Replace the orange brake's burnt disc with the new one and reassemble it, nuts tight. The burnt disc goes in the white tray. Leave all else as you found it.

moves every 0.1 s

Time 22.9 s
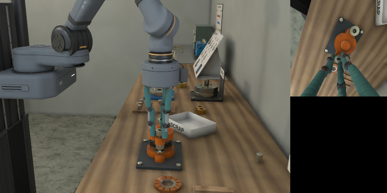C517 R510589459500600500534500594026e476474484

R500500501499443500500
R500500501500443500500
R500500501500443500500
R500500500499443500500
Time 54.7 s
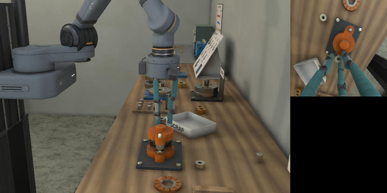C517 R513589484500600500448500414031e478475509

R500500500500471500500
R500500500500453500500
R500500500500445500500
R500500500500443500500
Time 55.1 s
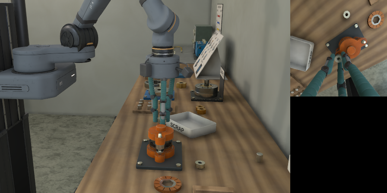C517 R513589484500600500516500401027e478474508

R500500500500443500500
R500500500500443501500
R500500500500444500500
R500500500500444500500
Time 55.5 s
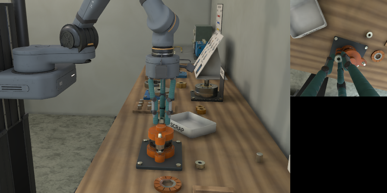C517 R513589484500600500586500449026e478473506

R500500500500444500500
R501500500500443500500
R501500500500443500500
R501500500500444500500
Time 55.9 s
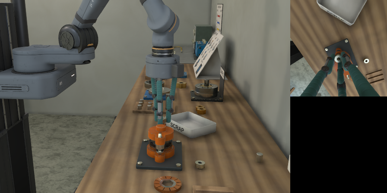C517 R513589484500600501594500533026e478472504

R501500500500443500500
R501500500500444500500
R501500500500444500500
R501500500500443500500
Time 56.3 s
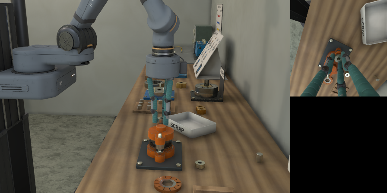C517 R513589484499600501536500593026e478471501

R501500500500443500500
R501500500500443500500
R501500500500444500500
R501500500500444500500
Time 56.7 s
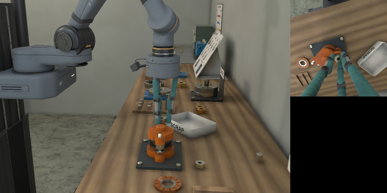C517 R513589484499600501452499588026e477470499

R501500500500443500500
R501500500500443500500
R501500500500444499500
R501500500500444499500
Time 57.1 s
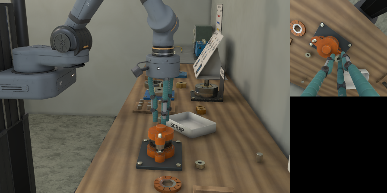C517 R512589484499600500402499520026e477470497

R501500500500443500500e500500498
R501500500500443500500
R501500500500443500500
R501500500500448500500
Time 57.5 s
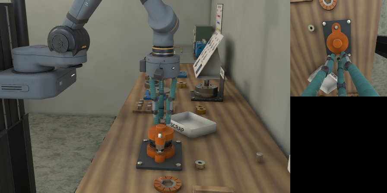C517 R512589484499600500421500439026e476470495

R501500500500468500500
R501500500500489500500
hold
hold
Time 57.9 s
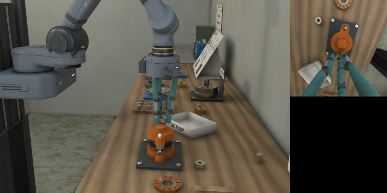C517 R512589484499600500434500425026e476470494

R501500500500504500510
R501500500500511500509
R500500500500530500500
R499500500500548500500
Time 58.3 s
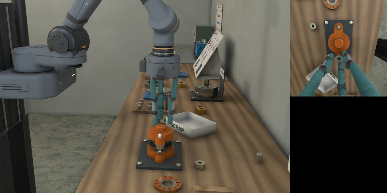C517 R513589484499600500414500450035e476470495

R499500500500556500500
R500500501500557500500
R500500500500556500500
R500500500500556500500
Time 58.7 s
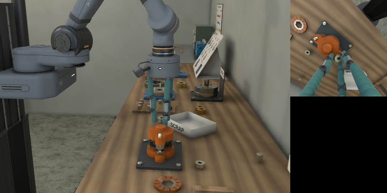C517 R513589484500600500406500534035e477470497

R500500500500557500500
R500501500500556500500
R500501500500556500500
R500500500500557500500
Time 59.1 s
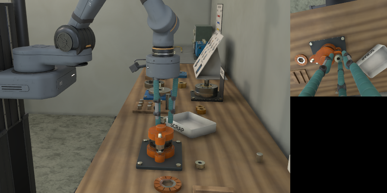C517 R513589484500600500465499594035e477470499

R499499500500557500500
R500500500500556500500
R500500500500556500500
R500500500500557500500
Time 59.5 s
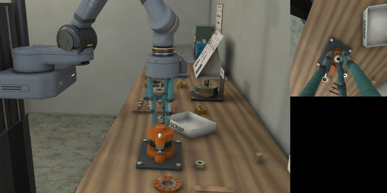C517 R513589484500600501549500587035e478471501

R500500500500557500500
R500500500500556500500
R500500500500556500500
R500500500500556500500
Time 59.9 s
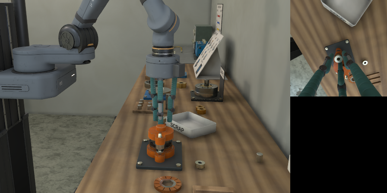C517 R513589484500600501598500519035e478471504

R500500500500556500500
R500500500500556500500
R500500500500557500500
R500500500500557500500
